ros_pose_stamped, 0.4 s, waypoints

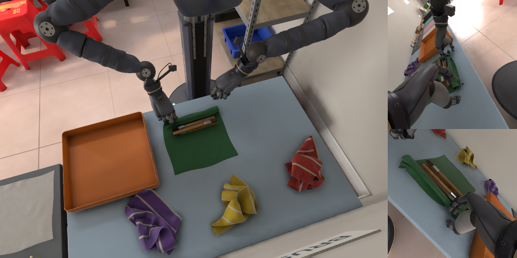R 332 -252 19, 0 0 -100, 96 26 0, 22, tips 15 30 124, 24 66 125, 6 67 125, -10 41 62, -21 39 56. L 330 -20 89, -1 0 -100, -10 100 0, 40, tips 15 -19 124, 23 -74 126, 7 -74 125, -10 -40 66, -21 -39 60. Base. Camera 829 -262 847, -44 10 -89, 28 96 -3
right_pose: {position: {x: 0.3320, y: -0.2523, z: 0.0193}, orientation: {x: 0.607, y: 0.795, z: 0.002, w: 0.000}}
right_gripper: {position: 0.0215}
right_thumb: {thumb_x: 0.0153, thumb_y: 0.0302, thumb_z: 0.1237}
right_index: {index_x: 0.0240, index_y: 0.0662, index_z: 0.1249}
right_middle: {middle_x: 0.0061, middle_y: 0.0673, middle_z: 0.1249}
right_ring: {ring_x: -0.0097, ring_y: 0.0409, ring_z: 0.0617}
right_little: {little_x: -0.0211, little_y: 0.0391, little_z: 0.0564}
left_pose: {position: {x: 0.3305, y: -0.0196, z: 0.0889}, orientation: {x: 0.049, y: -0.999, z: -0.002, w: 0.002}}
left_gripper: {position: 0.0398}
left_thumb: {thumb_x: 0.0151, thumb_y: -0.0193, thumb_z: 0.1242}
left_index: {index_x: 0.0232, index_y: -0.0742, index_z: 0.1256}
left_middle: {middle_x: 0.0066, middle_y: -0.0742, middle_z: 0.1255}
left_ring: {ring_x: -0.0098, ring_y: -0.0403, ring_z: 0.0664}
left_little: {little_x: -0.0214, little_y: -0.0392, little_z: 0.0599}
base: {forward: 0.0000, left: 0.0000, turn_left: 0.000}

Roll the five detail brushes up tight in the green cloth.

right_pose: {position: {x: 0.3290, y: -0.2532, z: 0.0189}, orientation: {x: 0.606, y: 0.795, z: 0.000, w: -0.001}}
right_gripper: {position: 0.0351}
right_thumb: {thumb_x: 0.0151, thumb_y: 0.0219, thumb_z: 0.1241}
right_index: {index_x: 0.0240, index_y: 0.0719, index_z: 0.1249}
right_middle: {middle_x: 0.0060, middle_y: 0.0722, middle_z: 0.1251}
right_ring: {ring_x: -0.0098, ring_y: 0.0406, ring_z: 0.0645}
right_little: {little_x: -0.0209, little_y: 0.0387, little_z: 0.0592}
left_pose: {position: {x: 0.3309, y: -0.0194, z: 0.0888}, orientation: {x: 0.049, y: -0.999, z: -0.002, w: 0.003}}
left_thumb: {thumb_x: 0.0153, thumb_y: -0.0192, thumb_z: 0.1242}
left_index: {index_x: 0.0232, index_y: -0.0741, index_z: 0.1257}
left_middle: {middle_x: 0.0066, middle_y: -0.0744, middle_z: 0.1255}
left_ring: {ring_x: -0.0099, ring_y: -0.0401, ring_z: 0.0660}
left_little: {little_x: -0.0211, little_y: -0.0384, little_z: 0.0593}
